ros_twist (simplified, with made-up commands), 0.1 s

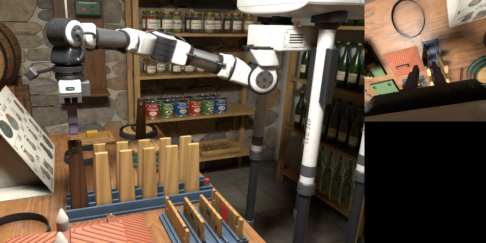R 870 163 252, 0 0 -100, -4 -100 0, 32. Base. Camera 893 978 502, -34 -90 -29, -94 35 2

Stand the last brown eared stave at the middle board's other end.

twist: {linear: {x: 0.002, y: 0.000, z: -0.101}, angular: {x: 0.00, y: 0.00, z: 0.00}}
gripper: {position: 0.032}
cmd_vel: {linear: {x: 0.000, y: 0.000}, angular: {z: 0.00}}
